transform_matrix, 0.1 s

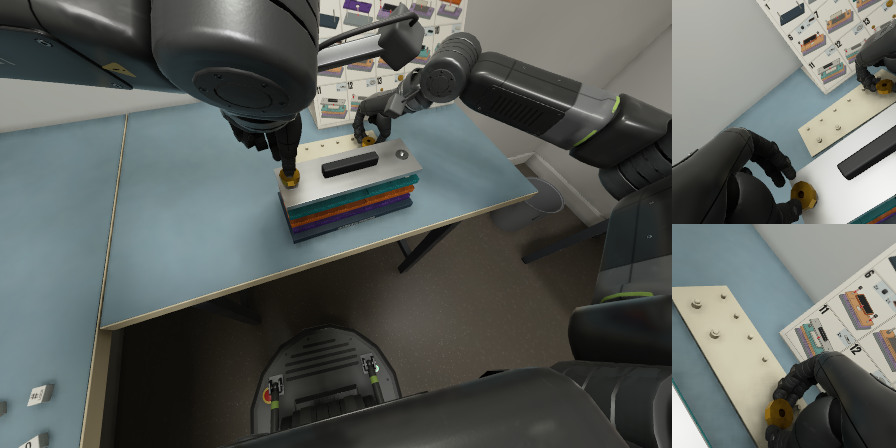R 587 -198 28, 0 0 -100, 83 55 0, 24, tips 15 28 124, 24 67 125, 6 67 125, -10 40 64, -21 39 57. L 424 -3 159, 0 0 -100, -99 -16 0, 19, tips 15 -30 125, 24 -64 126, 6 -64 126, -10 -40 66, -21 -39 60. Base. Camera 180 -17 399, 47 -13 -87, -20 -98 5
right matrix: -0.553 0.833 0.001 0.587 0.833 0.553 0.001 -0.198 0.000 0.001 -1.000 0.028; gripper: 0.024; thumb: 0.015 0.028 0.124; index: 0.024 0.067 0.125; middle: 0.006 0.067 0.125; ring: -0.010 0.040 0.064; little: -0.021 0.039 0.057
left matrix: 0.155 -0.988 -0.005 0.424 -0.988 -0.155 0.002 -0.003 -0.003 0.004 -1.000 0.159; gripper: 0.019; thumb: 0.015 -0.030 0.125; index: 0.024 -0.064 0.126; middle: 0.006 -0.064 0.126; ring: -0.010 -0.040 0.066; little: -0.021 -0.039 0.060
base: 0.000 0.000 0.000

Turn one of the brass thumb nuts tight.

right matrix: -0.597 0.802 0.000 0.587 0.802 0.597 0.002 -0.198 0.002 0.001 -1.000 0.053; gripper: 0.009; thumb: 0.016 0.041 0.121; index: 0.023 0.060 0.123; middle: 0.006 0.059 0.122; ring: -0.010 0.040 0.061; little: -0.020 0.040 0.056
left matrix: 0.325 -0.946 -0.005 0.423 -0.946 -0.325 0.002 -0.003 -0.003 0.004 -1.000 0.158; gripper: 0.042; thumb: 0.015 -0.019 0.125; index: 0.024 -0.076 0.126; middle: 0.006 -0.075 0.126
